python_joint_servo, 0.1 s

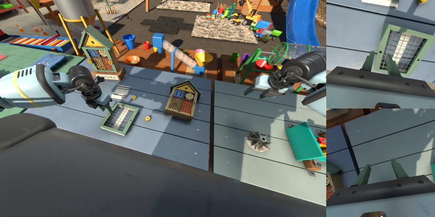R joints 103 47 -75 88 -114 79 43, 635 -312 138, 35 -3 -94, -6 -100 1, 59. L joints 82 75 -69 118 -104 83 39, 406 383 59, 0 0 -100, -6 -100 0, 35. Torso joints 399. Base. Head 15 56. Camera 185 18 531, 54 15 -83, 26 -97 0
right.servo_j([1.803, 0.827, -1.316, 1.539, -1.986, 1.381, 0.757])
right.gripper.move(0.059)
left.servo_j([1.438, 1.312, -1.211, 2.068, -1.817, 1.441, 0.685])
left.gripper.move(0.035)
torso.move(0.399)
base.move(0.000, 0.000, 0.000)
head.move(0.265, 0.978)

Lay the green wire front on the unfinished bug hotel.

right.servo_j([1.802, 0.828, -1.316, 1.539, -1.986, 1.380, 0.757])
left.servo_j([1.417, 1.299, -1.245, 2.048, -1.852, 1.395, 0.688])
head.move(0.265, 0.977)
